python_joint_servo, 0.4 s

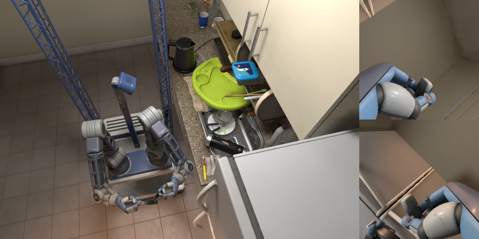R joints -42 -3 -49 131 -62 -76 135, 589 7 1068, -5 98 21, 99 2 13, 0, tips 18 31 103, 14 44 103, 7 26 77, -9 32 84. L joints 55 -5 28 133 -60 -90 146, 580 111 1093, 13 -92 36, -98 -18 -11, 0, tips 20 -35 102, 14 -46 103, 7 -25 76, -9 -29 84. Torso joints 271. Camera 938 139 2238, -53 11 -84, 22 98 -1
right.servo_j([-0.742, -0.059, -0.852, 2.279, -1.083, -1.332, 2.361])
right.gripper.move(0.000)
right.move_thumb(0.018, 0.031, 0.103)
right.move_index(0.014, 0.044, 0.103)
right.move_middle(0.007, 0.026, 0.077)
right.move_ring(-0.009, 0.032, 0.084)
left.servo_j([0.966, -0.082, 0.480, 2.318, -1.047, -1.569, 2.543])
left.gripper.move(0.000)
left.move_thumb(0.020, -0.035, 0.102)
left.move_index(0.014, -0.046, 0.103)
left.move_middle(0.007, -0.025, 0.076)
left.move_ring(-0.009, -0.029, 0.084)
torso.move(0.271)

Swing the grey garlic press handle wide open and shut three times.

right.servo_j([-0.792, -0.165, -0.715, 2.233, -1.159, -1.002, 2.312])
right.move_thumb(0.018, 0.065, 0.082)
right.move_index(0.021, 0.012, 0.079)
right.move_middle(0.004, 0.035, 0.090)
right.move_ring(-0.008, 0.043, 0.094)
left.servo_j([1.027, -0.173, 0.574, 2.300, -1.110, -1.468, 2.509])
left.move_thumb(0.019, -0.067, 0.080)
left.move_index(0.022, -0.014, 0.080)
left.move_middle(0.005, -0.034, 0.088)
left.move_ring(-0.009, -0.041, 0.094)
